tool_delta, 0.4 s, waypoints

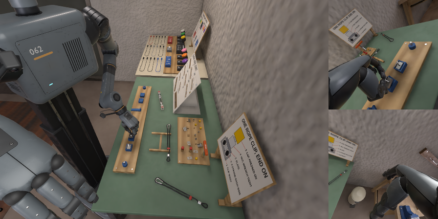R -163 263 106, 0 100 0, 88 0 -47, 96, tips 17 -13 122, 29 106 123, 6 107 125, -18 107 121. L -176 729 583, 0 100 0, -87 0 50, 0, tips 18 -37 108, 24 -52 109, 6 -44 68, -13 -41 59. Base. Camera 794, 1 68 73, 100 -2 0

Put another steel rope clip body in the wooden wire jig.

R500500500 L499498502500500512500t501498499i500503498m500500500r500500501 B500500500
